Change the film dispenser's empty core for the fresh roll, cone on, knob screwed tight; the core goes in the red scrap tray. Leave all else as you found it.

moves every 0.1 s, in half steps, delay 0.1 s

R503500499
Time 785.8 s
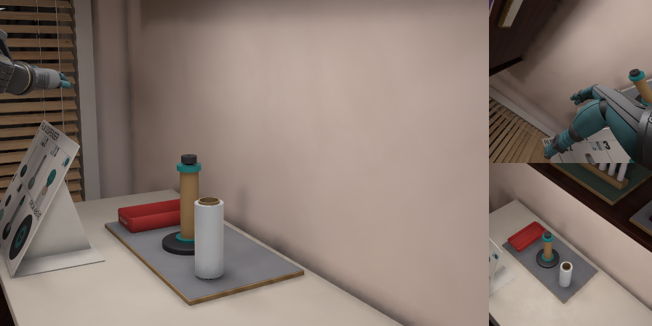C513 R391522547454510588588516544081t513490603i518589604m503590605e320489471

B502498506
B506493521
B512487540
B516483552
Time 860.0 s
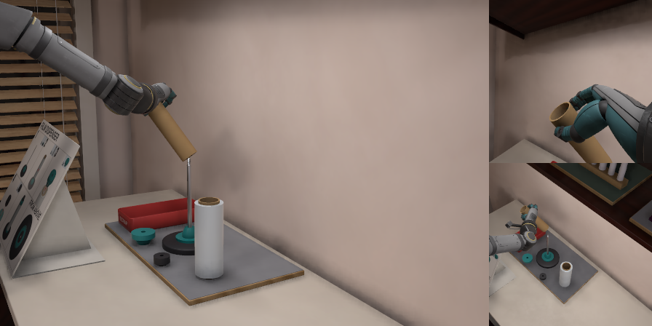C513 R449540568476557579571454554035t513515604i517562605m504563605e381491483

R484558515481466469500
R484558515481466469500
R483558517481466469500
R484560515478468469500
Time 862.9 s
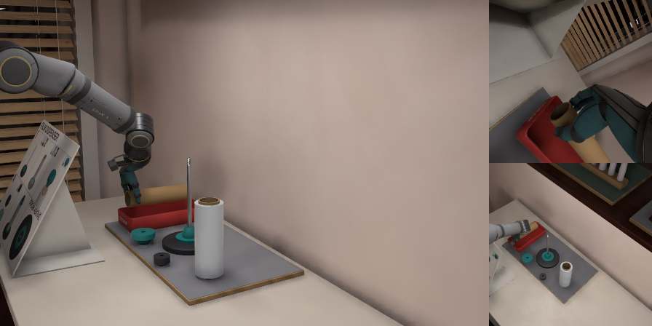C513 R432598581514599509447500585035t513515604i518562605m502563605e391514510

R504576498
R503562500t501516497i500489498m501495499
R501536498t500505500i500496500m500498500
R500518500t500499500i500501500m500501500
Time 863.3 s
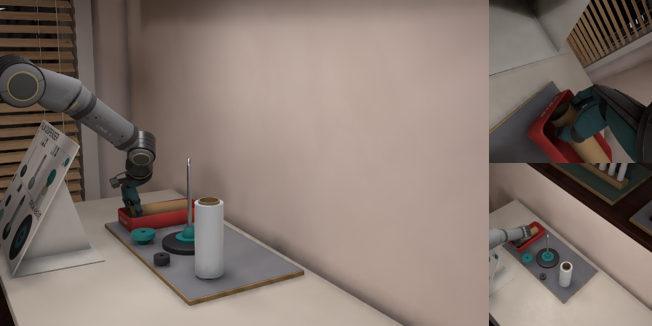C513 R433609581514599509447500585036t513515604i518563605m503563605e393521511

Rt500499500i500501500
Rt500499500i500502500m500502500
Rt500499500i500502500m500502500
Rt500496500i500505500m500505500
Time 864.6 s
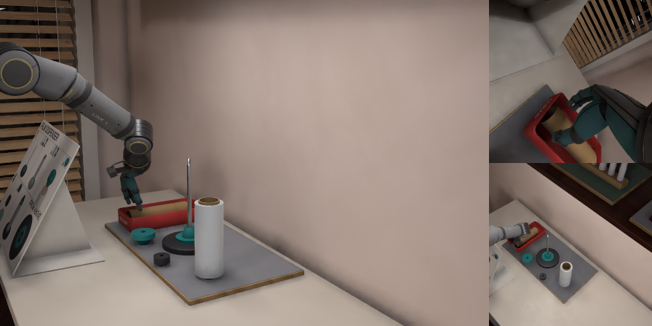C513 R433601579516598509448500586052t513507605i518572606m503572605e391513509

R559390434500528493500
R562396426500530493500
R560404418500530493500
R560414408500530493500e472454464
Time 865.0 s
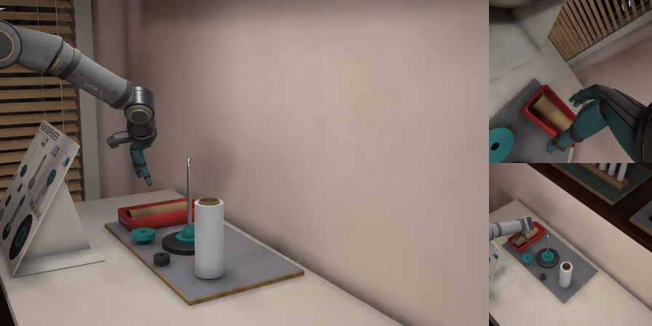C513 R443580569521597507464501593075t513495605i518583606m503583605e387502501

R562426399500530493500
R564438393500530493500
R568450386500530493500
R571462383500530493500
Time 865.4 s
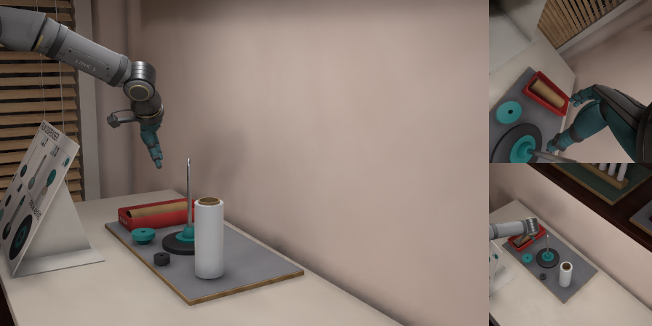C513 R453567553526596503481502598075t513495605i518583606m503583605e382494495

R575472381500530493500
R576482382502530491500
R582490382502530491500
R585498381500530493500
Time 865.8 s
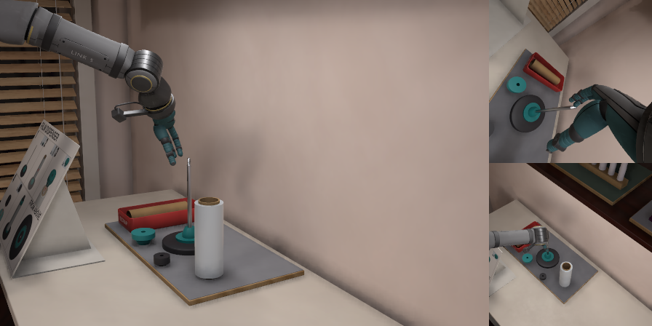C513 R466562533530595499498502600075t513495605i518583606m503583605e383493489

R583510390500530493500
R574528403500530493500
R556536427500526493500
R533528455
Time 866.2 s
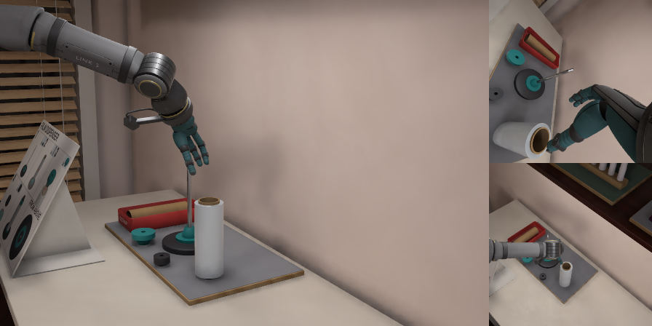C513 R479563515533594494515501599075t513495605i518583606m503583605e388497484

hold
R504504495501502498500
hold
hold
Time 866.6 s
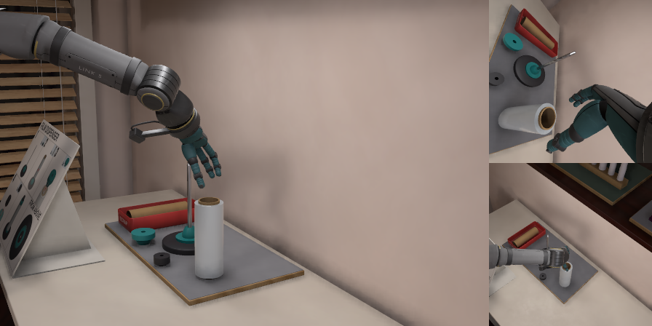C513 R484566509535593492522500597075t513495605i518583606m503583605e390499482

hold
hold
R502526501
R504554501
R504576501
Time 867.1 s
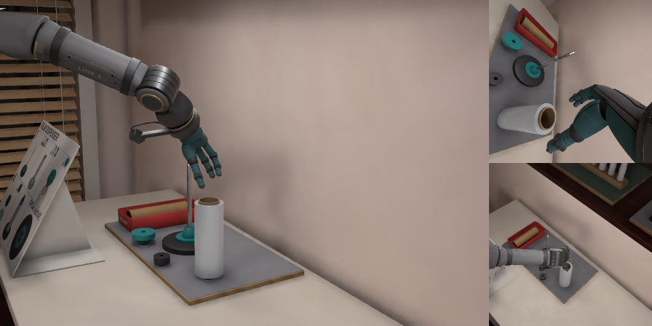C513 R484566509535593492523500597075t513495605i518583606m503583605e390499482

R504576498
R503562500
R502544501t500502500i500498500m500498500
R500528500t500508500i500492500m500492500
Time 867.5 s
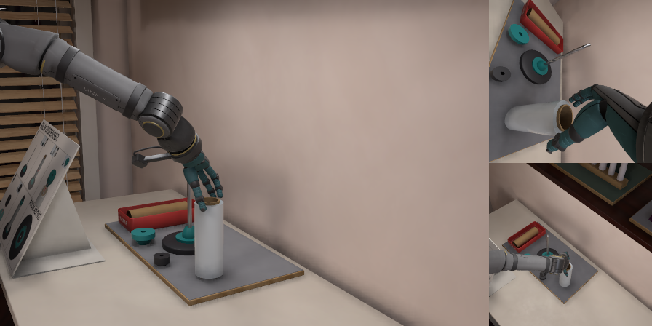C513 R485579509535593492523500597075t513495605i518583606m503583605e393503481

R501514498t500511500i500489500m500488500
Rt500510500i500490500m500488500
Rt500510500i500490500m500488500
Rt500505500m500488500
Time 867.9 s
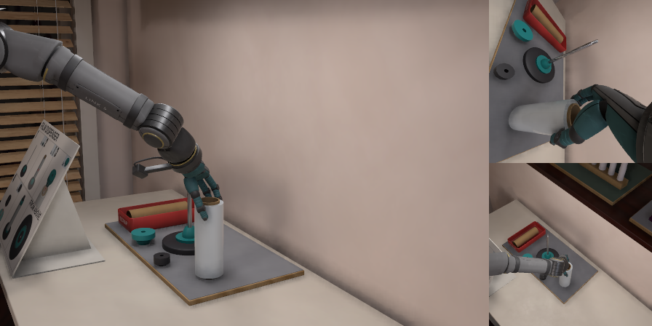C513 R485583509535593492523500597054t513505605i518573606m504572606e395505481

Rt500511499m500498499
Rt501525497i499488499m500496498
Rt502536492i499481497m500492497
hold
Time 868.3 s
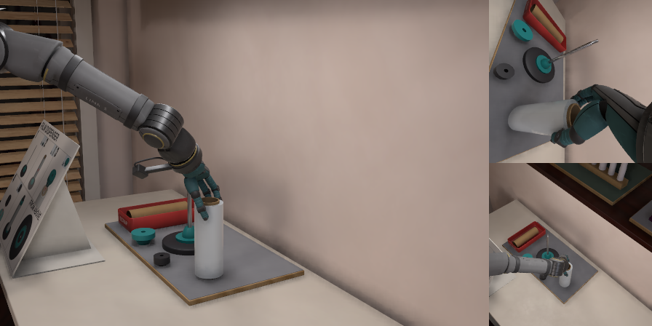C513 R485583509535593492523500597050t513507605i518570606m503569605e395505481

Rt503535491i499477495m501487497
R498474503e492488511
R497428508
R497384510
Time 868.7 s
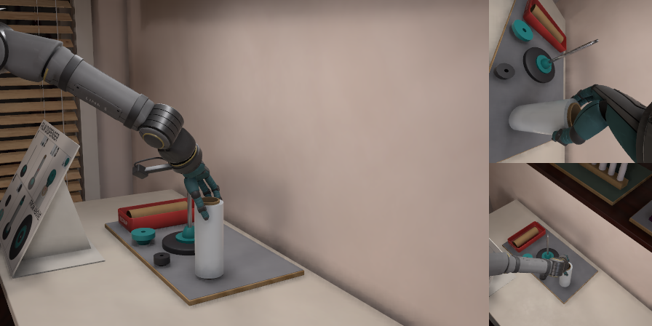C513 R485583509535593492523500597049t513508605i518571606m503569605e394505481

R496358512
R496352512
R493352512
R493358517
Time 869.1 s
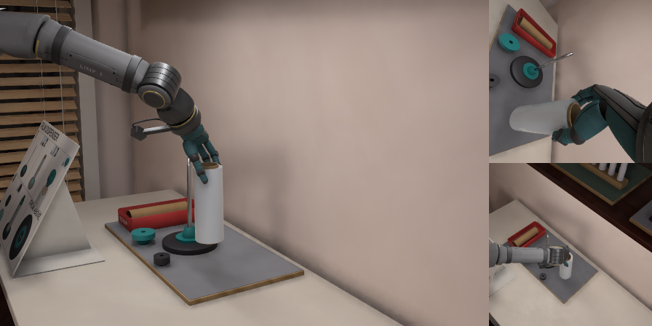C513 R484562511535593492523500597049t513508605i518571605m503569605e389498484

R492366524
R488380536
R483396550
R477414565
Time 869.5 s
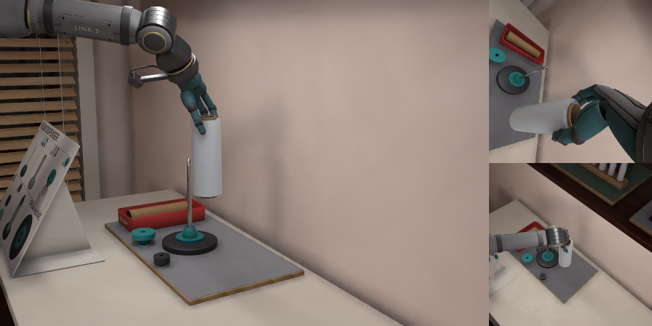C513 R483542514535593492523500597049t513508605i518570605m503569605e385495485

R471430583
R468450598
R463470612
R460486619
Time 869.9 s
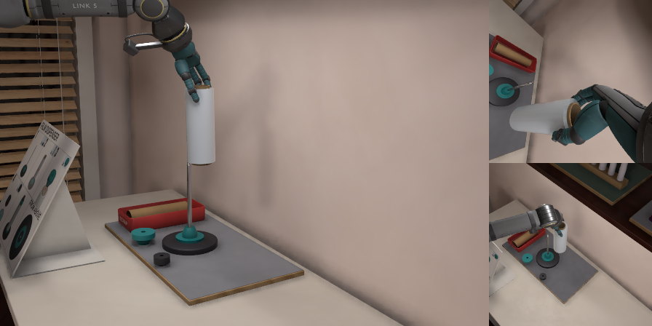C513 R478527527535593492523500597049t513508605i518570605m503569605e383493490

R456500624
R464504603
R477504565
hold
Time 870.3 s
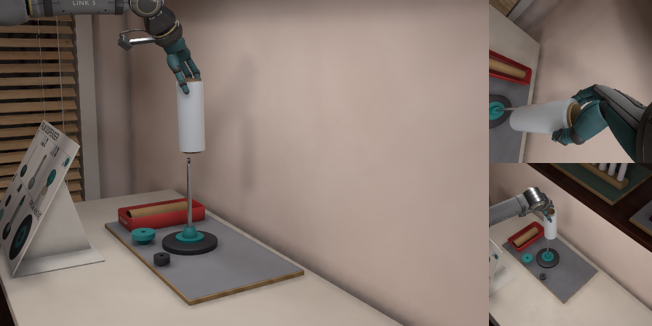C513 R472526547535593492523500597049t513508605i518570605m503569605e380493497

hold
hold
hold
hold
hold
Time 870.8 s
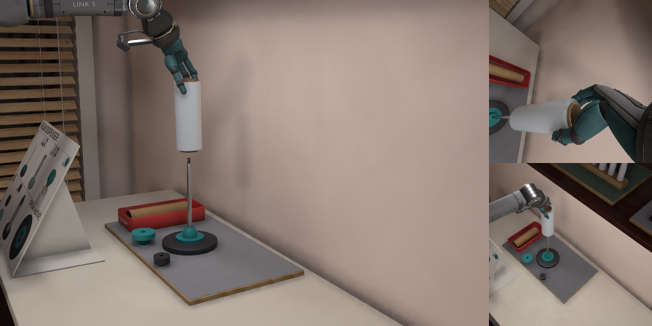C513 R470526550535593492523500597049t513508605i518570605m503569605e380493498

R500530500
R500566500
R500602500
R500622500e499502504
R500632500
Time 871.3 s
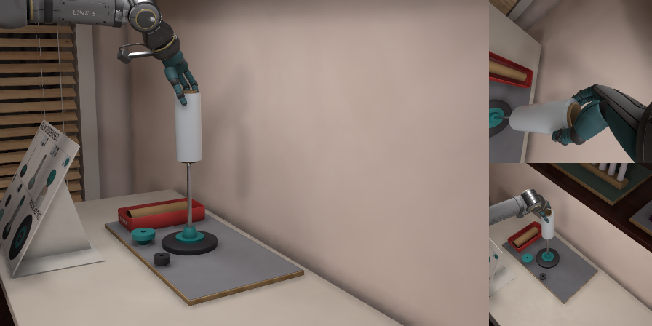C513 R470535551535593492523500597049t513508605i518570605m503569605e379492498

R501636498
R501634498
R500628497
R500608497
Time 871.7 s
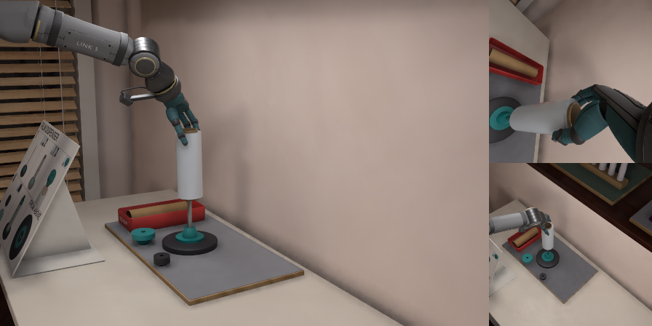C513 R471557551535593492523500597049t513508605i518570605m503569605e381495498

R498584499
R498562499
R498548499t502526495i499482497m500490498
R498532499t501509500i500494500m500497500
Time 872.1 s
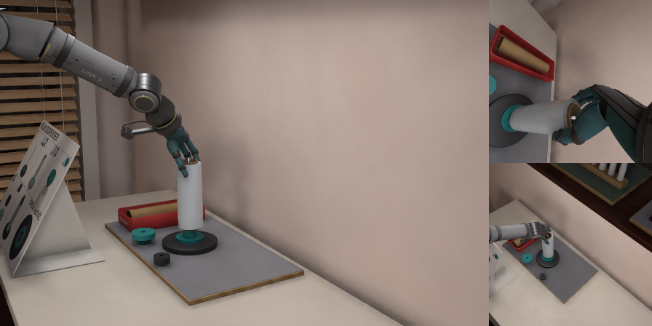C513 R471574551535593492523500597049t513508605i518570605m503569605e385499498

R500516500t500499500i500501500m500501500
Rt500499500i500501500
Rt500499500i500502500m500502500
R501502498t500499500i500502500m500502500
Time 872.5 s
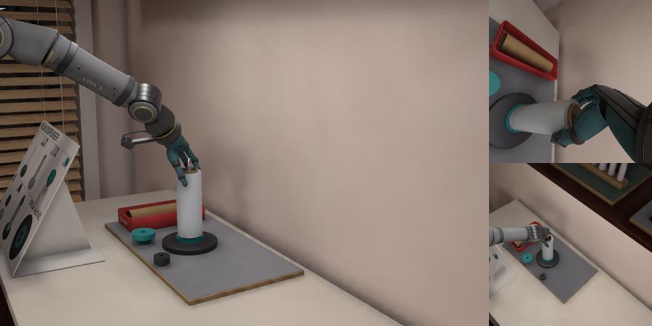C513 R471577551535593492523500597052t513506605i518572605m503570605e387500498

Rt500495499i500506500m500506500
Rt500491499i500510500m500511500
Rt500490500i500511500m500511500
Rt500494500i500506500m500506500
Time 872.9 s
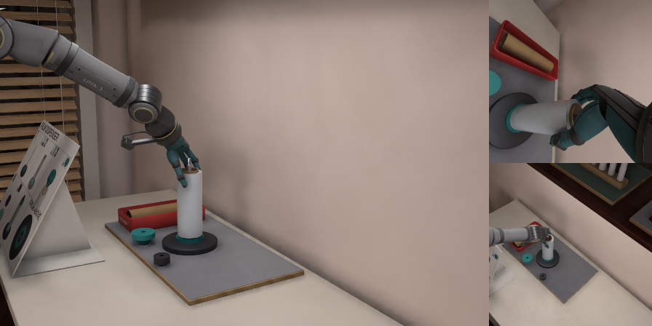C513 R471578551535593492523500597064t512501604i518579606m503577606e387500498

R500496500i500500499
R500470500i500498500
R500434500
R496406499500498500500
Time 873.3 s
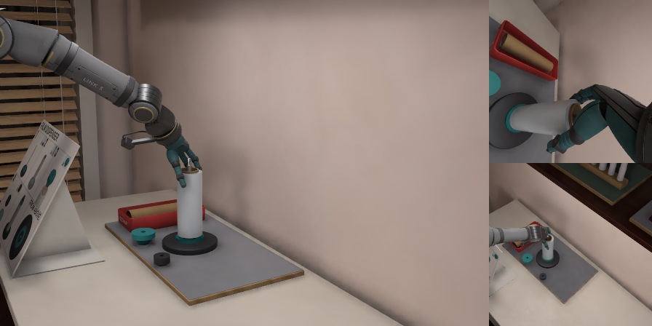C513 R471577551535593492523500597075t512495604i518583605m503583606e387500498

R487398501500496500500t500503500i500498500m500499500
R460424500499484502500t500504501
R429458505499470502500t501514501i500492501m500496500
R408496507499460502500t500502500i500498500m500497500
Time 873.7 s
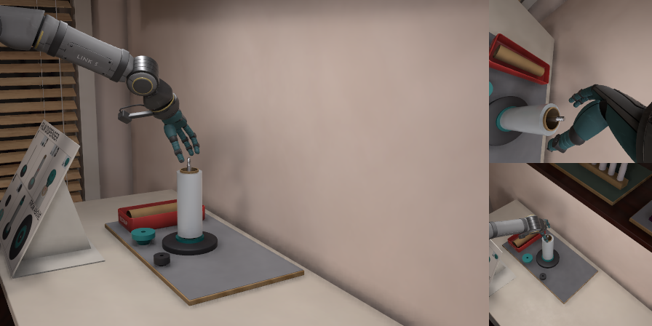C513 R469562551535593493520500598072t512497604i518582605m503582606e381494497

R404520506499454502500t500511501i500493501m500496500
R414542506500452503500t500495499i500502499m500500499e487484481
R428558504500450503500
R446578503500450503500m500501500
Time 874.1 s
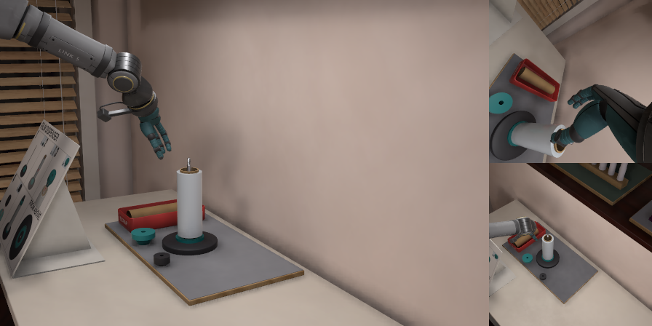C513 R453563552536593501496501600059t513506605i518576606m503578605e376489492

R460594500500450503500
R473606500500452503500
R481614499500452503500
R487620501500458503500
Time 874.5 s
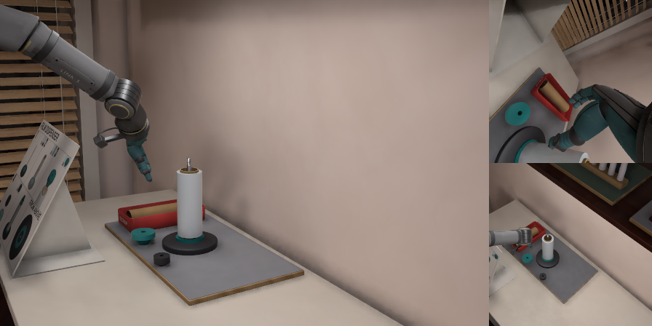C513 R446575553533594510471501596068t513499604i518580605m503580605e382493491

R491622498499466502500
R494594498500478500500
R497554498500490500500
hold
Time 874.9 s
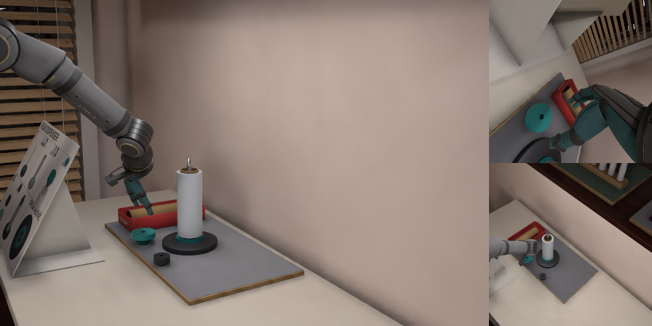C513 R443597553529594517448500586068t513499604i518580605m503580605e393504492

hold
hold
R500500500
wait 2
R500530500
R500558497
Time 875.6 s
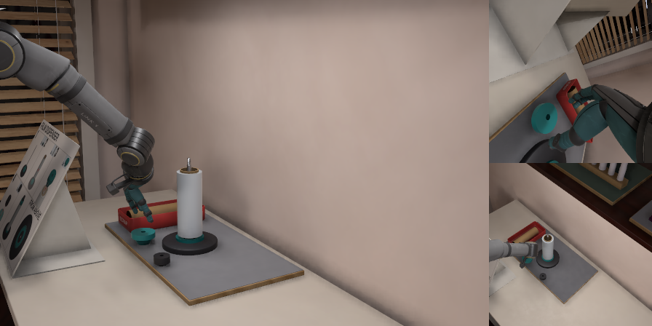C513 R443600553529594518447500585068t513499604i518580605m503580605e394506492

R500570497
R500558497t500505500i500496500m500497500
R501534498t500510500i500490500m500492500
R501518498t500514500i500487500m500488500
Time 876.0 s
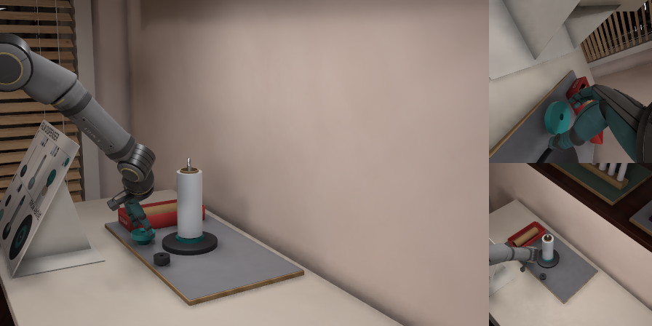C513 R443608553528594518447500585067t513499604i518579605m503579605e397512492

R501506498t500513500i500487500m500488500
Rt500501500i500499500m500498500
Rt501508500i500495500
Rt502517498i499490499m501499499
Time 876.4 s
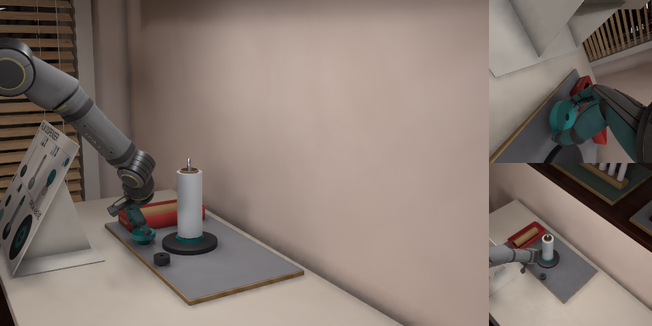C513 R443611553529594518447500585050t512507604i518571605m503570606e398513492

Rt502522497i499486499m501496499
hold
Rt502522497i500483498m500493499
hold
R500478500500502500500
R500436500500504500500
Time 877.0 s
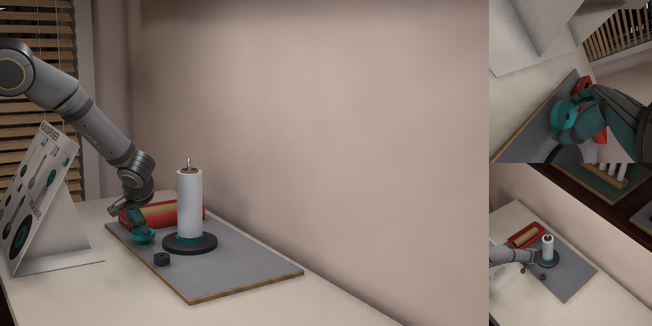C513 R443611553529594518447500585048t512509604i518570605m503569605e398513492

R500396500500508500500e457430501
R500372500500510500500
R499366502500512500500
R500364500500512500500
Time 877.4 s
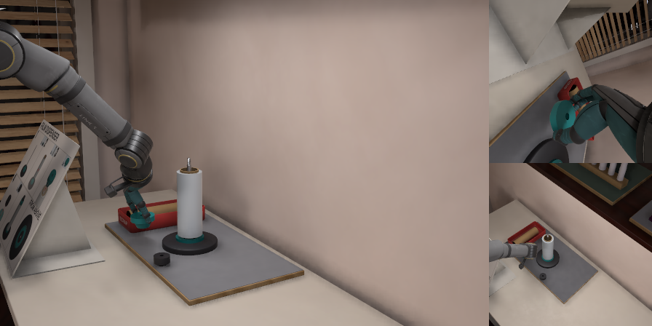C513 R443601552529594517450500586048t513509605i518570605m503569605e393504492

R500366500500510500500
R501366498500510500500
R507374500500510500500
R518386499499512502500
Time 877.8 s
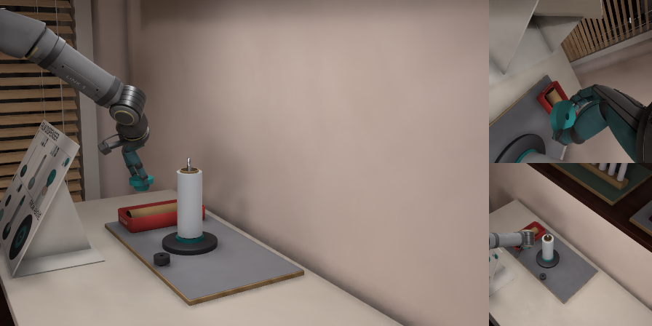C513 R443576553531594515456500590048t513509605i519570605m503569605e383493491

R534404498499512502500
R552424496500512500500
R572446493500510500500
R589470491502510501500
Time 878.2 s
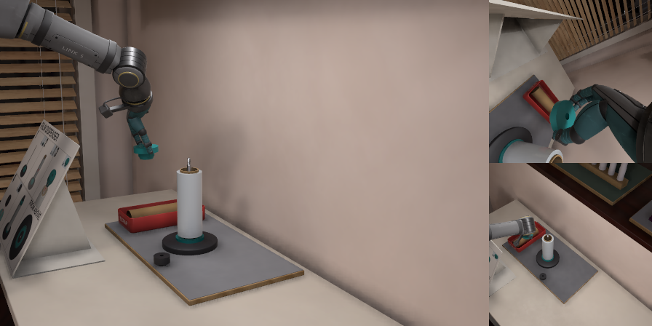C513 R448559552531594512462501593048t513509605i519570605m503569605e379490490

R602490490502512501500
R609506490500512500500t503522496
R593512491501510498500
R558510495
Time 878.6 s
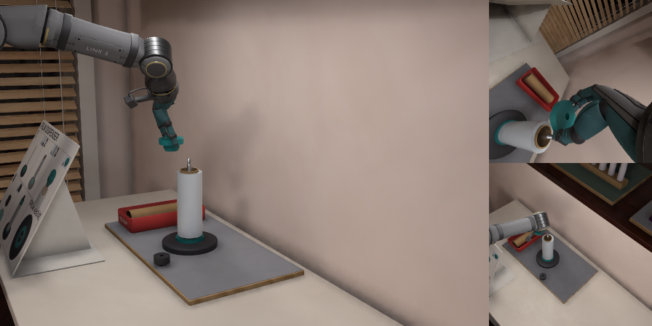C513 R463555551531594510468500595048t513509605i519570605m503569605e388499493

hold
hold
hold
hold
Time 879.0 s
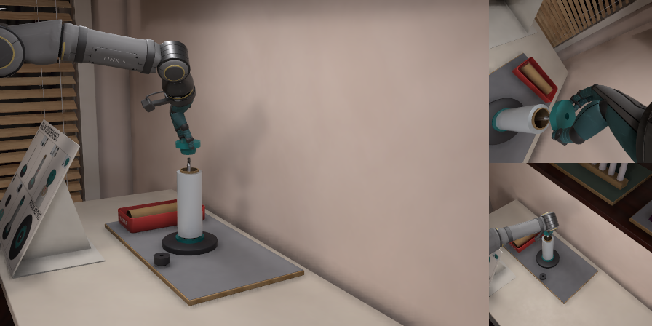C513 R470556551532594510471500596047t514510604i519570605m503569605e393506494

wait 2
R503506500
R503512500
R504520498
R503524500
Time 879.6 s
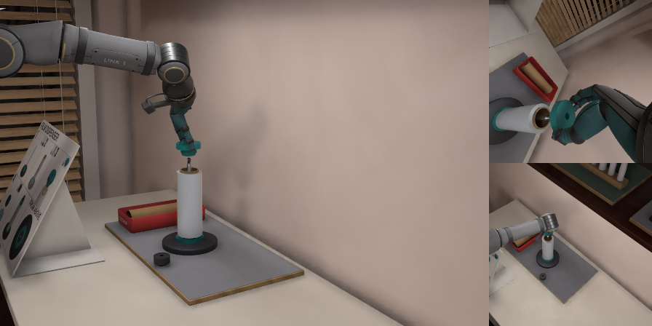C513 R471557551532594510471500596047t514510604i519570605m503569605e393506494

R501528498
R500530500
R500534500
R500536500
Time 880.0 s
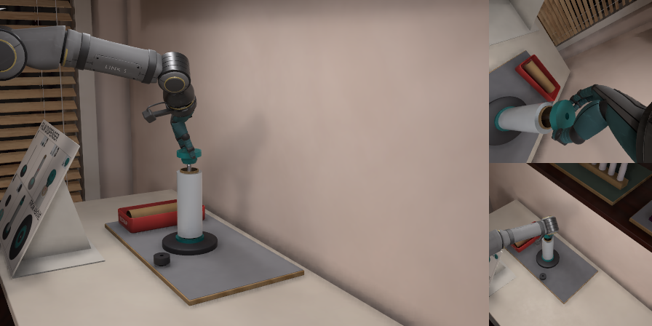C513 R471563551532594510471500596047t514510604i519570605m503569605e394507494

R501536498
R501534498t501517498i499488499m500496500
R501526498t500506500i499496500m500499500
R500516500t500499500i500501500m500501500
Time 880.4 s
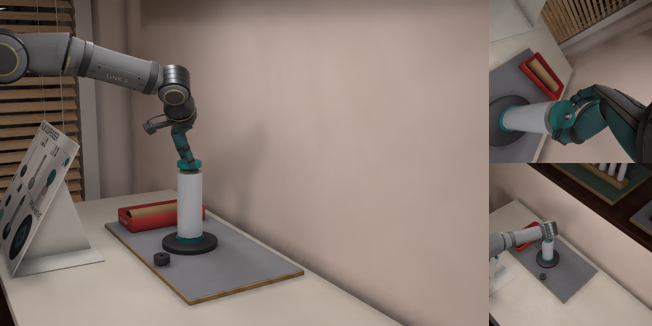C513 R471568550532594510471500596048t514509605i518570605m503569605e395509494

Rt500499500i500501500m500501500
Rt500499500i500502500m500502500
Rt500498500i500502500m500503500
Rt500494500i500505500m500506500
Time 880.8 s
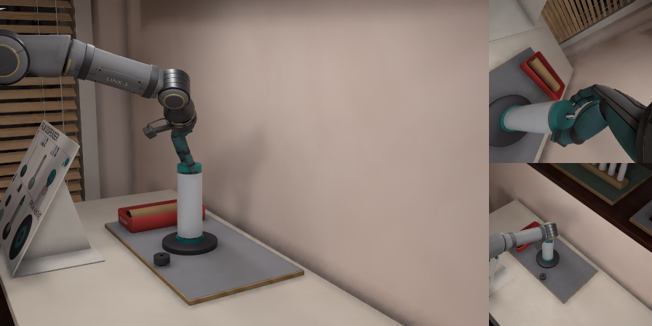C513 R471570551532594510471500596052t513507605i518572605m503571605e395509494

Rt500491500i500508500m500508500
Rt499493500i500505500
Rt499497500
R500480497500502500500
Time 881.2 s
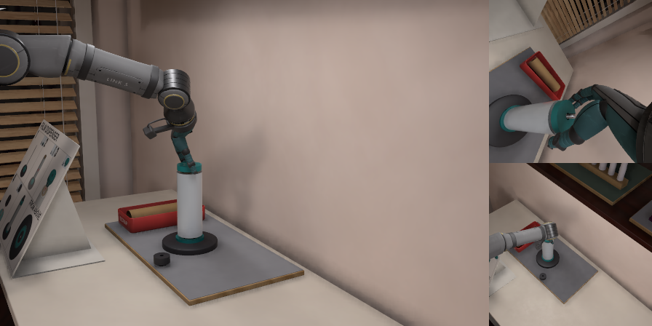C513 R471570551532594510471500596068t513499605i518580605m503579605e395509494

R496448492499504502500i499500500
R489430472499510504500t500505500i499495500m500494500
R475440439500520510500t500510500i500490500m500490500
R463468411501532516500t500503500i500498500m500499500
